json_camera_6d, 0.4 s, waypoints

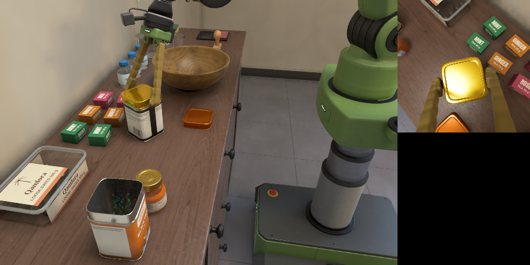R -139 -92 745, -27 92 28, -73 -38 57, 83. Camera 462, 0 -82 -57
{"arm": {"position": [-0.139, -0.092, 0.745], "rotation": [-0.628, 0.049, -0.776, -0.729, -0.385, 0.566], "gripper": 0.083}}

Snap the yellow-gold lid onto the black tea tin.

{"arm": {"position": [-0.139, -0.097, 0.741], "rotation": [-0.624, 0.039, -0.780, -0.729, -0.387, 0.564], "gripper": 0.073}}
